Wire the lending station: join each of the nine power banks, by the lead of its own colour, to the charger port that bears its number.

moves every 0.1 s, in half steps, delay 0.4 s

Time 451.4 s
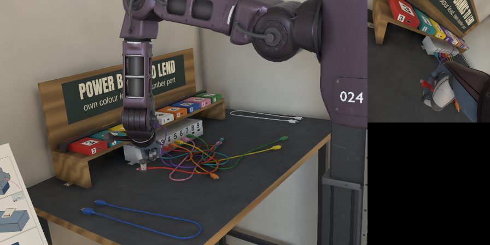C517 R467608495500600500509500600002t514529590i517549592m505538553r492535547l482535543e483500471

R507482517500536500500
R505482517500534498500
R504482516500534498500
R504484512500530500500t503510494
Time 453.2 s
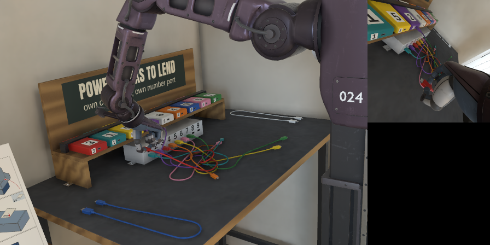C517 R467599504500600500561501579002t516529590i517549592m505538553r491536547l482535543e480497473

hold
hold
hold
hold
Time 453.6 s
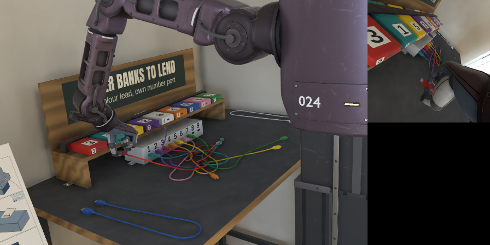C517 R449601502501600500561500579002t516529590i517549592m505538553r491536547l482535543e468497472

hold
hold
hold
hold
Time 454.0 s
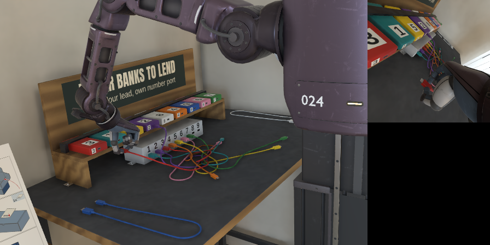C517 R453599503500600500561500579002t516529590i517549592m505538553r491536547l482535543e469497472

hold
hold
hold
hold
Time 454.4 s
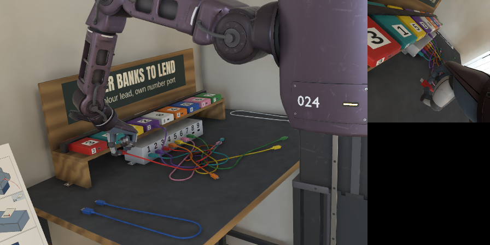C517 R452599503500600500561500579002t516529590i517549592m505538553r491536547l482535543e469497472

hold
hold
hold
R491500505504500501500
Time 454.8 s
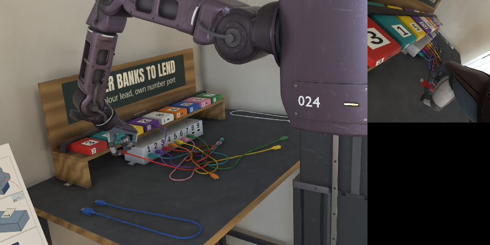C517 R452600503500600500561500579002t516529590i517549592m505538553r491536547l482535543e469497472

R478502516508500501500
R464506526514500502500
R456508531517498503500
R456508531513498504500
R464504528
R474502518
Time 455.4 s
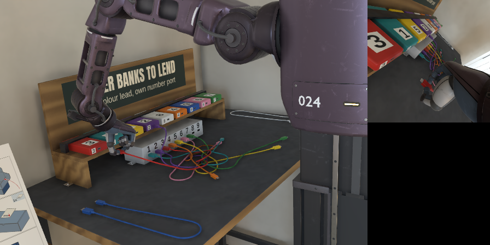C517 R449600505500600504561497579002t516529590i517549592m505538553r491536547l482535543e467500472

R484500513502500500500
R493498505
hold
hold
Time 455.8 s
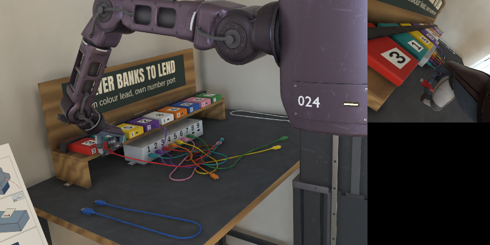C517 R440602512498599511561493579002t516529590i517549592m505538553r491536547l482535543e466507472

hold
hold
R498500500
R494498503
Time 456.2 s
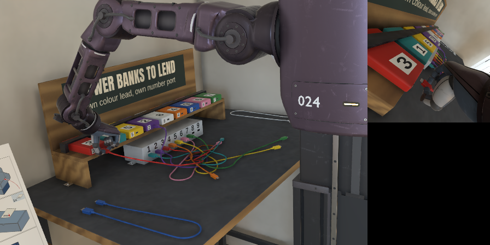C517 R438602514498599511561492579002t516529590i517549592m505538553r491536547l482535543e466509472

R492498503
R492498503
R494500503
R494500503
hold
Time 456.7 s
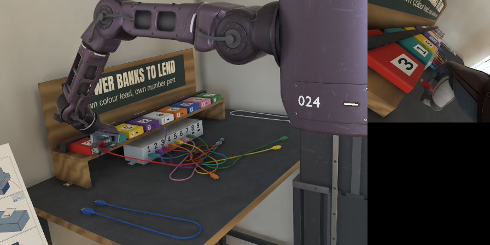C517 R437601514498599511561492579002t516529590i517549592m505538553r491536547l482535543e466510473

R498498500
hold
hold
hold
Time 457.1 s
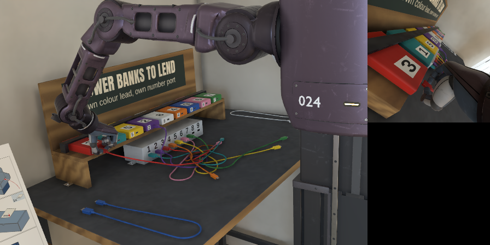C517 R436602515498599511561492579002t515529590i517549592m505538553r491536547l482535543e466511473

R498496500510500513500
R496496503518500524500t503515492i502486491
R496496501518500524500t504517490i503483489
R494494501513500516500t504518490
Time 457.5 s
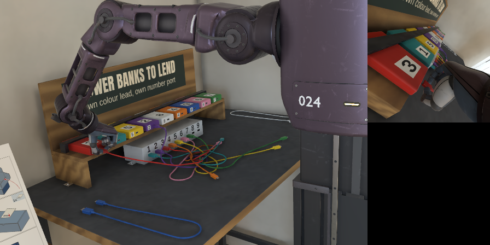C517 R436602515498599511561492579002t515529590i517549592m505538553r491536547l482535543e466511473

R494494503t504518489
R495494507503500504500
R497496505
R494496501
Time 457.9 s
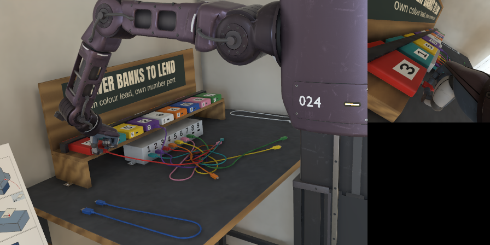C517 R435601516484596522562492578002t515529590i515550592m505538553r491536547l482535543e465508472

hold
R496498501
hold
hold
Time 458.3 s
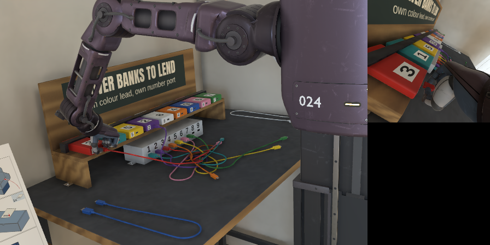C517 R435601516483596523562492578001t514530590i515549592m505538553r491536547l482535543e465508472

hold
R494496503493500505500t506521486i505480486
R492496503488500512500t506522484i505479484
R490496503484498515500t506523484
R488496504486498512500
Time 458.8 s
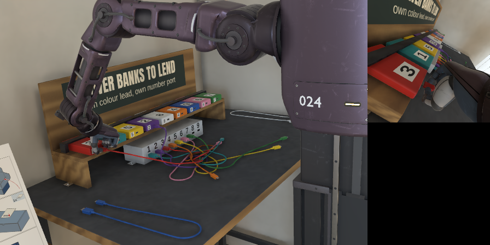C517 R435601516483596523562492578001t514530590i515549592m505538553r491536547l482535543e465508472

R489496506495500505500
R491498505507500495500
R488498504518500487500
R486498500524500482500
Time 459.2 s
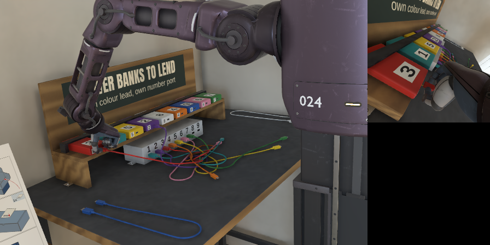C517 R434601516476596514562504578000t513531590i515549592m505538553r491536547l482535543e466505472

R488496502524500482500
R490496503518500487500
R490498503502498500500
R492498503490498512500t509522485i506477482
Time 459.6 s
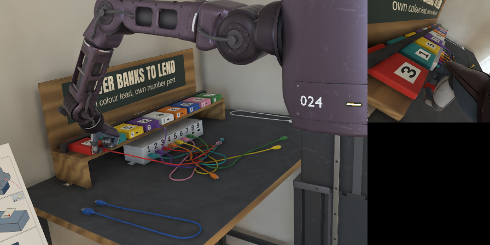C517 R434601517481596521562495578000t512531590i515549592m505538553r491536547l482535543e465509472

R492498503489500510500
R492496503495500505500
hold
hold
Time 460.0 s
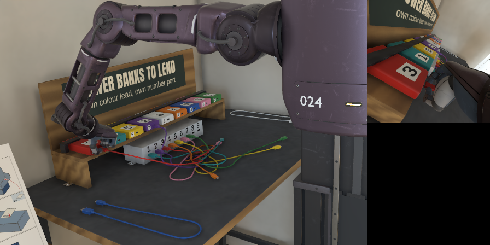C517 R434601517486595527562487578000t512531590i515549592m505538553r491536547l482535543e465510472

hold
hold
hold
Rt507519488i505481487
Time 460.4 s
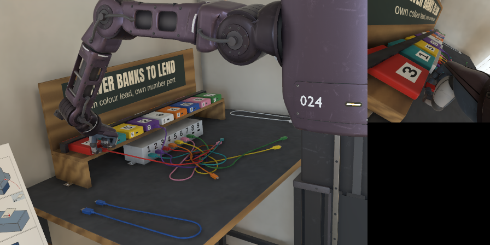C517 R434601517483596523562493578000t513531590i515549592m505538553r491536547l482535543e465509472

R494498503t503508496i502492496
Rt500499500i500501500
R496498501t500497500i500503500
Rt501495500i499504499
R503498495t501494500i499504499m500499504r500500501l500499503
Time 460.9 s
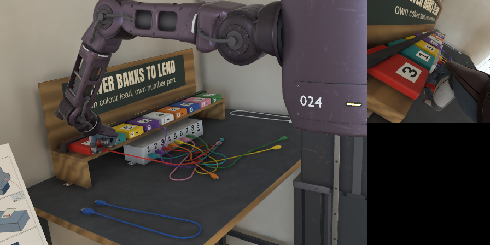C517 R434601517483596523562493578000t513531590i515549592m505538553r491536547l482535543e465509472

R509498493t501496500m500500505r500498505
R513498492m500500505r500499504l500499505
R515498490m500500505r501498504
R518498485t501500501i500499500m500499504r500498503
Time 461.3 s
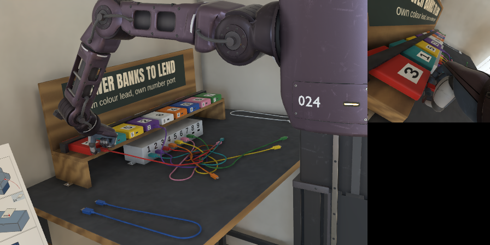C517 R433601517483596523562493578006t513527590i515553592m505538553r491536547l482535543e465509472

R518498483m500499504r500499503
R518498483l501500501
hold
Rr500500501
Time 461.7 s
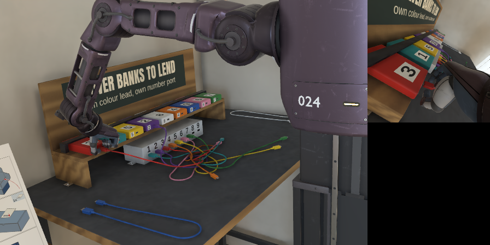C517 R435601516483596523562493578009t514524590i514555592m505537559r492534552l481534548e465507471

Rr500500501l500499501
hold
Rt500504500i501495500r500501501
R504502501
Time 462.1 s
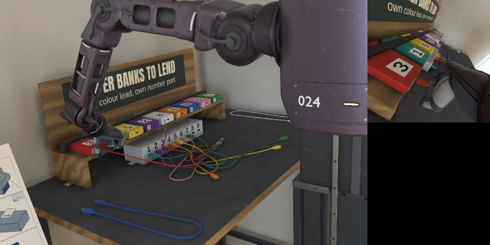C517 R438601514483596523562493578009t514524591i514555592m505536562r492533554l482534549e465505471

R507504505i501495500
R505506509t500502500i500494500
R505506507i500495500
R505504503t500502499i500495499
R502500500t500500499i500498499
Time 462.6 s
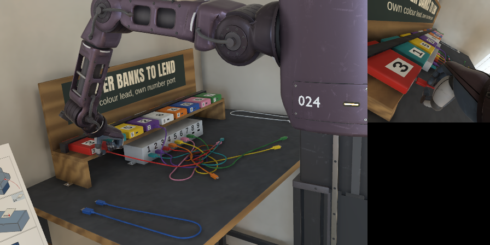C517 R439602514483596523562493578003t514528591i515550592m505536562r492534555l482533550e465506471

Rt501503497i501497497m500500499r500500499l500500499
Rt501506497i501494496m500500497r500500497l501500498
Rt501506497
Rt501507497i501493496m500500497l501501498
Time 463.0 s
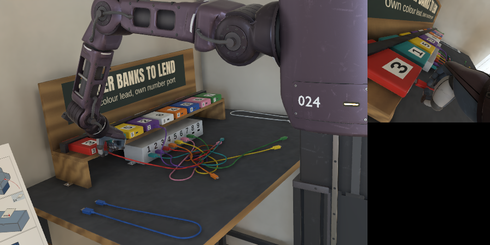C517 R439603516483596523562493578001t514528591i515547592m505536562r492534556l482533550e465506471

Rm500500497r500500498l501500498
Rt501506498i501494497r500500498
Rt501504498i501495498m500500497r500500498l500500498
R500498498t501505498r500500498l500500498
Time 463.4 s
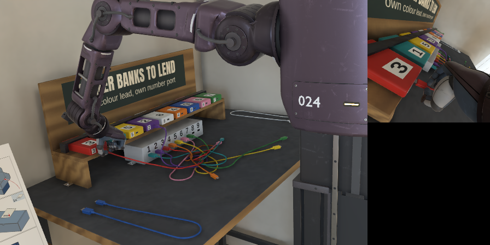C517 R439603516483596523562493578001t514528590i515546592m505537558r492534553l483533547e465507471

R497496496m500500498r500500498
R493494495i501495497m500500498r500500498l500501498
R491492493t501506497i501494496r500501498
R489492494t502507497i502492495m500501498
R489492494i502491494l500501499
R489494496t501507497i502489494r500501499
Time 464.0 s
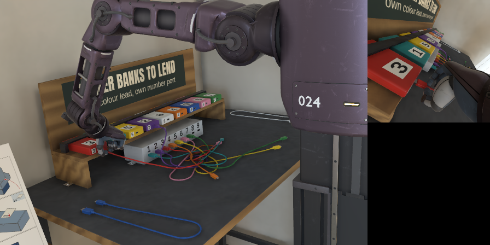C517 R439603515483596523562492578000t514529590i516546592m505537555r492534550l482533545e465506471

Rt501508496i502488492
hold
Rt501509496i502487492r499501499
Rt502509496
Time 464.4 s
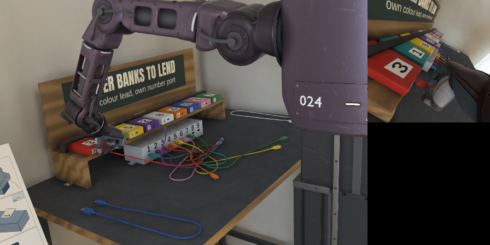C517 R439601514483596523563492578000t515530590i516547592m505538553r492535548l482534543e465506471

Rt502511495i503486491
R490498503t502512494i503485490
R488496504i503484489
R486496502i504484489
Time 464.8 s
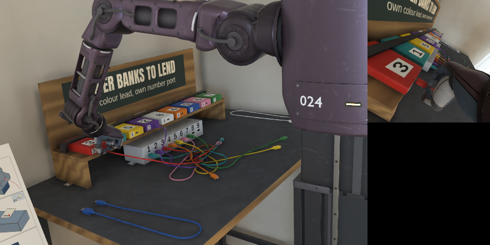C517 R438601514483596523562492578000t514531590i515547592m505538553r492536547l482535543e465506471

R484496500
R486496504
R487496510t502513492
R487496506
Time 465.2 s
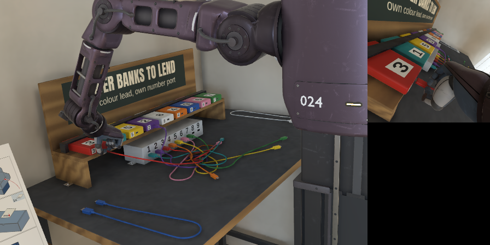C517 R438601514483596523562492578000t514531590i515547593m505538553r491536547l482535543e465506471

R486498500
R488498502
hold
R491498505
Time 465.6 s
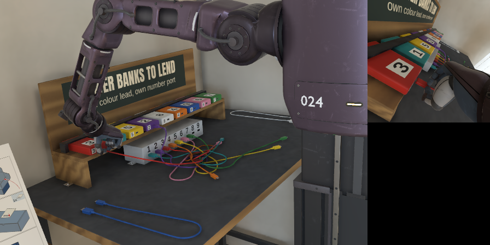C517 R438601514483596523562493578000t514531590i515547593m505538553r491536547l482535543e465506471

hold
hold
hold
R491498507
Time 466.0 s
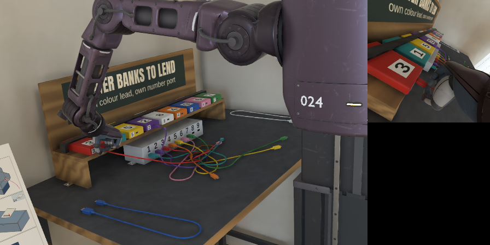C517 R437601514483596523562493578000t515531590i515546593m505538553r491536547l482535543e465506471

hold
hold
R491498509
hold
hold
R491498509
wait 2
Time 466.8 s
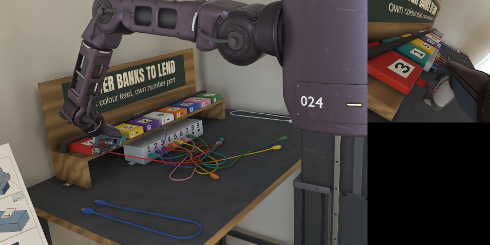C517 R437601514483596523562493578000t515531590i515546593m505538553r491536547l482535543e465506471

R492498511
hold
hold
hold
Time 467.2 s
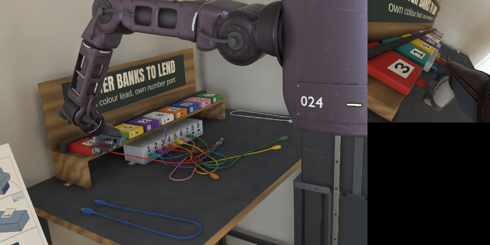C517 R437601514483596523562493578000t515531590i515546593m505538553r491536547l482535543e465506471

Rt502512493i503486491
R491500509t501505497i501495496m500498503r501498502l500500501
R493500507t500496500i499506499m500500505r500498506l501499504
R493500505t500493501i499510499m500499506r500499505l501498507
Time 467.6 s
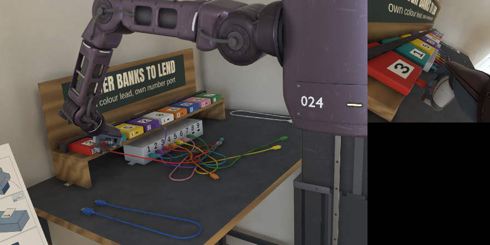C517 R438601514483596523562493578000t515531590i515546592m505538553r491536547l482535543e465506471

R496500503t500492501i499511500r500500503
R500498500i499509501m500500502r500500502
R507494495t500498500i500503500m500500504
R509486493i500499500r500500502
R509488493498500498500r500500502
